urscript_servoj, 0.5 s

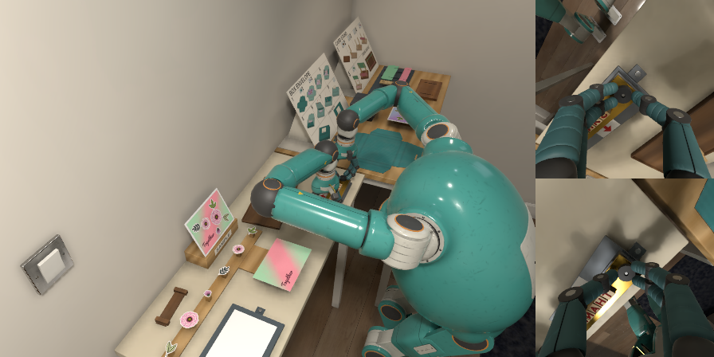R joints 90 78 -55 134 93 -94 -148, 380 -210 47, -1 -3 -100, -71 -71 2, 18, tips 0 -18 145, 12 17 147, -12 18 147. L joints 120 42 -82 117 -83 80 145, 368 -14 45, -3 -3 -100, 72 69 -5, 18, tips 0 18 145, 12 -17 146, -12 -17 146. Torso joints 386. Base. Camera 23 935 976, 40 -67 -62, -87 -49 -3
servoj([1.5733, 1.3537, -0.9655, 2.3307, 1.6278, -1.6363, -2.5749]) # right
rq_move(219) # right
set_thumb([0.000, -0.018, 0.145]) # right
set_index([0.012, 0.017, 0.147]) # right
set_middle([-0.012, 0.018, 0.147]) # right
servoj([2.0962, 0.7260, -1.4272, 2.0383, -1.4429, 1.3895, 2.5238]) # left
rq_move(219) # left
set_thumb([0.000, 0.018, 0.145]) # left
set_index([0.012, -0.017, 0.146]) # left
set_middle([-0.012, -0.017, 0.146]) # left
set_torso([0.386])
set_base([0.000, 0.000, 0.0000])

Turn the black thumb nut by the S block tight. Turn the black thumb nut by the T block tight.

servoj([1.5720, 1.3917, -0.9703, 2.3240, 1.6563, -1.5883, -1.4787]) # right
rq_move(254) # right
set_thumb([0.000, -0.009, 0.142]) # right
set_index([0.012, 0.008, 0.143]) # right
set_middle([-0.012, 0.009, 0.144]) # right
servoj([2.0766, 0.6896, -1.3917, 2.0064, -1.4440, 1.4603, 1.4009]) # left
rq_move(252) # left
set_thumb([0.000, 0.012, 0.144]) # left
set_index([0.012, -0.013, 0.145]) # left
set_middle([-0.012, -0.013, 0.145]) # left
set_torso([0.385])
set_base([0.000, 0.000, 0.0001])
